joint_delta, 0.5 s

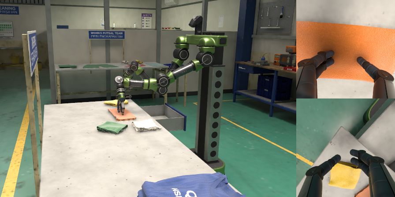R joints 0 25 112 -28 -105 -150, 589 -267 907, 0 1 -100, -71 71 0, 22, tips 0 -20 146, 12 19 147, -12 19 146. L joints -12 57 39 -40 -103 -83, 745 149 824, 0 0 -100, -3 100 0, 55, tips 0 37 145, 12 -36 147, -12 -36 146. Torso joints 488. Base. Camera 1231 2202 1441, -31 -92 -23, -95 32 1

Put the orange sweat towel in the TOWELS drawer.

R500501497500501501501t500500500i500500500m500501500 L500506476503515512501t500498500i500502500m500502500 B500500500
